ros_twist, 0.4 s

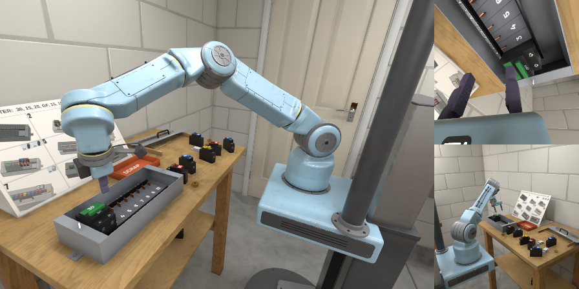R 517 448 1025, 17 -16 -97, -91 35 -22, 50. Camera 104 747 1325, 35 -86 -37, -91 -40 6

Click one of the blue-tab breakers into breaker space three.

twist: {linear: {x: 0.040, y: -0.068, z: 0.048}, angular: {x: 0.80, y: -0.42, z: -0.73}}
gripper: {position: 0.050}
